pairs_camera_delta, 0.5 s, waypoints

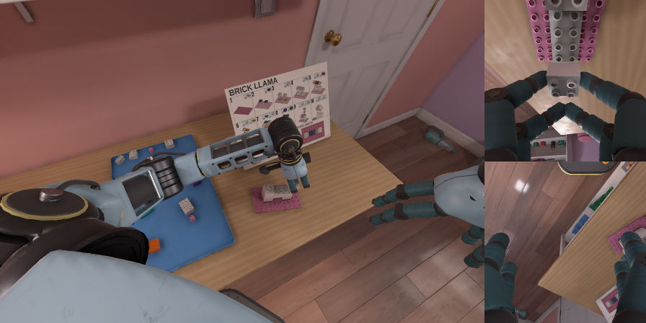R 288 106 326, 0 62 79, -88 -37 30, 112, tips 19 -66 131, 19 66 131, -19 66 131, -19 -66 131. L 172 61 643, 34 54 77, -13 -78 61, 25, tips 18 19 130, 19 -22 131, -19 -5 125, -19 5 125. Base. Camera 642, 0 -62 -79

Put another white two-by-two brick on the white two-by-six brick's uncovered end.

R: position x=+0 y=+0 z=+0 index index_x=+0 index_y=+0 index_z=+0 middle middle_x=+0 middle_y=+0 middle_z=+0 | L: position x=+1 y=+8 z=+12 rotation rx=-1.6 ry=+1.6 rz=-0.6 grip=-14 thumb thumb_x=+1 thumb_y=-24 thumb_z=-11 index index_x=+1 index_y=+40 index_z=-24 middle middle_x=+0 middle_y=+20 middle_z=-13 ring ring_x=+0 ring_y=-20 ring_z=-13 | base forward=+0 left=+0 turn_left=+0.0
